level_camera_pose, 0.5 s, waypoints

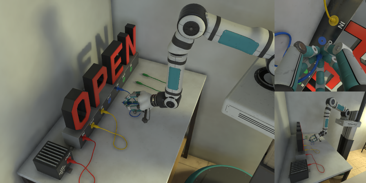R -49 1041 989, -85 43 31, -20 -80 57, 7, tips 0 -13 143, 11 -4 143, 6 9 143, -6 9 142, -12 -3 143. Base. Camera 1117, 0 70 72, 100 0 0
R488760497415543531480420557007t500500500i500500500m500500500r500500500l500500500 B500500500

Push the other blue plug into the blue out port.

R485764501412529537502422563000t500514491i480507486m488483486r511484487l521506485
